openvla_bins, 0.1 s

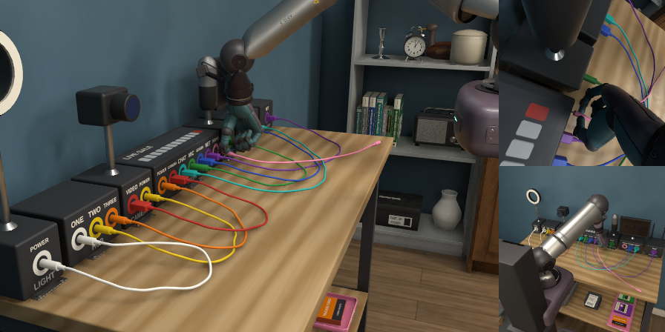R -48 -21 1212, -31 95 -4, 47 19 86, 0, tips 19 36 106, 22 54 108, 7 46 63, -10 43 55, -22 42 51. Base. Camera 1196, 0 -95 -32

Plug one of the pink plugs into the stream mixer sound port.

128 128 128 128 128 128 0 128 128 128 128 128 128 128 128 128 128 128 128 128 128 128 128 128 128
